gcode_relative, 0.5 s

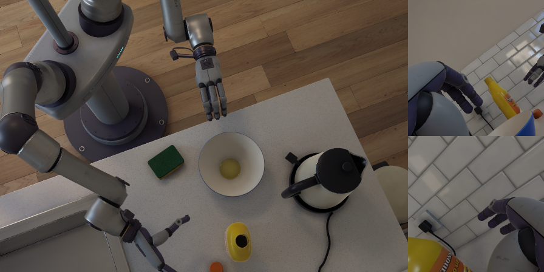R 718 -379 1046, 76 60 -22, 62 -78 0, 106, tips 17 -27 128, 30 128 129, 6 130 129, -19 129 125. L 574 -28 1051, 57 -59 -57, -36 44 -82, 55, tips 17 -16 137, 26 -87 138, 6 -87 138, -15 -88 134. Camera 756 -375 2246, -13 22 -97, 86 51 0

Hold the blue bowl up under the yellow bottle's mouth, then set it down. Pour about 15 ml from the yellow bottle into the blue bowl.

T1 G91 G1 X-6.0 Y-5.4 Z1.7
T2 G91 G1 X-3.1 Y3.5 Z4.6 A0.0 B0.0 C0.0 S55.4
